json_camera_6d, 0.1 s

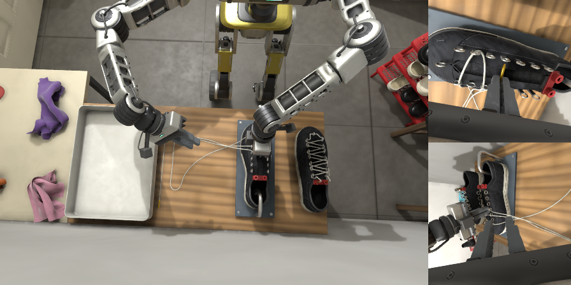R -63 1 801, 70 39 60, -71 32 62, 20. L 142 29 915, 0 44 90, -5 89 -44, 3. Base. Camera 1866, -1 -18 -98
{"right": {"position": [-0.063, 0.001, 0.801], "rotation": [-0.048, 0.862, -0.504, -0.713, 0.324, 0.622], "gripper": 0.020}, "left": {"position": [0.142, 0.029, 0.915], "rotation": [0.999, 0.045, -0.022, -0.050, 0.895, -0.444], "gripper": 0.003}, "base": [0.000, 0.000, 0.000]}

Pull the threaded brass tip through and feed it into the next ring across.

{"right": {"position": [-0.063, 0.002, 0.801], "rotation": [-0.048, 0.862, -0.504, -0.712, 0.324, 0.622], "gripper": 0.020}, "left": {"position": [0.145, 0.032, 0.917], "rotation": [0.999, 0.045, -0.021, -0.050, 0.895, -0.444], "gripper": 0.000}, "base": [0.000, 0.000, 0.000]}
